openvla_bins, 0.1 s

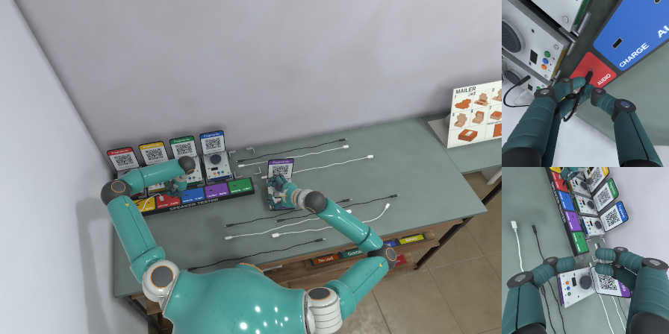R 70 89 1355, -62 -12 78, 10 -99 -7, 25, tips 0 -22 130, 12 21 131, -12 20 130. L -346 113 1537, -41 52 75, 65 74 -15, 0, tips 0 5 145, 12 -8 147, -12 -2 145. Base. Camera 1388, -1 -59 -80

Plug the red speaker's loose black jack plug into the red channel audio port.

128 128 128 128 128 128 50 128 128 128 128 128 128 128 128 128 128 129 129 128 128 128 0 128 128 128 128 128 128 128 128 128 128 128 128
